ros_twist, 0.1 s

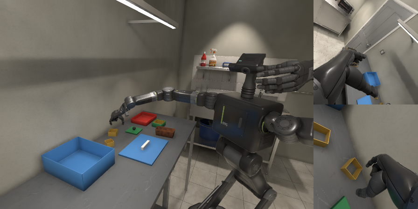R 579 -608 89, -10 -31 -95, 95 -30 -1, 50, tips 15 2 124, 15 91 125, 6 44 74, -10 40 66, -22 39 60. L 285 221 579, 55 -82 -17, -81 -57 14, 96, tips 15 12 123, 21 -106 124, 4 -106 125, -13 -107 122, -28 -104 102. Base. Camera 785 535 618, -41 -86 -30, -91 42 4

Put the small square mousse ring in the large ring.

right_twist: {linear: {x: 0.087, y: 0.014, z: -0.019}, angular: {x: -0.01, y: 0.01, z: -0.40}}
right_gripper: {position: 0.050}
right_thumb: {thumb_x: 0.000, thumb_y: 0.000, thumb_z: 0.000}
right_index: {index_x: 0.000, index_y: 0.000, index_z: 0.000}
right_middle: {middle_x: 0.000, middle_y: 0.000, middle_z: 0.000}
right_ring: {ring_x: 0.000, ring_y: 0.000, ring_z: 0.000}
right_little: {little_x: 0.000, little_y: 0.000, little_z: 0.000}
left_twist: {linear: {x: 0.007, y: 0.004, z: -0.002}, angular: {x: 0.00, y: 0.00, z: 0.00}}
left_gripper: {position: 0.096}
left_thumb: {thumb_x: 0.000, thumb_y: 0.000, thumb_z: 0.000}
left_index: {index_x: 0.000, index_y: 0.000, index_z: 0.000}
left_middle: {middle_x: 0.000, middle_y: 0.000, middle_z: 0.000}
left_ring: {ring_x: 0.000, ring_y: 0.000, ring_z: 0.000}
left_little: {little_x: 0.000, little_y: 0.000, little_z: 0.000}
cmd_vel: {linear: {x: 0.000, y: 0.000}, angular: {z: 0.00}}
